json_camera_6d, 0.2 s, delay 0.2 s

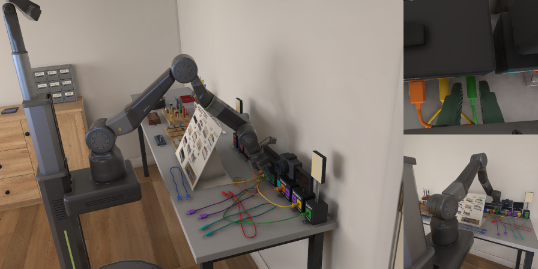R 287 179 1582, 46 78 43, 27 34 -90, 20. Base. Camera 1619, -7 -93 -37
{"arm": {"position": [0.287, 0.179, 1.582], "rotation": [0.847, -0.528, 0.057, 0.271, 0.337, -0.902], "gripper": 0.020}, "base": [0.000, 0.000, 0.000]}

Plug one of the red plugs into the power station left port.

{"arm": {"position": [0.253, 0.152, 1.563], "rotation": [0.772, -0.573, 0.274, 0.499, 0.281, -0.820], "gripper": 0.020}, "base": [0.000, 0.000, 0.000]}
